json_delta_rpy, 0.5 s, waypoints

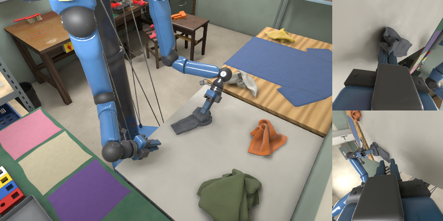R 391 -224 261, 22 80 -56, -14 -54 -83, 17. L 426 137 188, -9 -63 -77, -11 -76 64, 8. Base. Camera 780 -615 1047, -44 53 -72, 79 61 -3

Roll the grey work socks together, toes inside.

{"left": {"position": {"x": 0.4, "y": 0.0, "z": -10.0}, "rotation": {"roll": 0.0, "pitch": -0.1, "yaw": 0.0}, "grip": 0.05}}
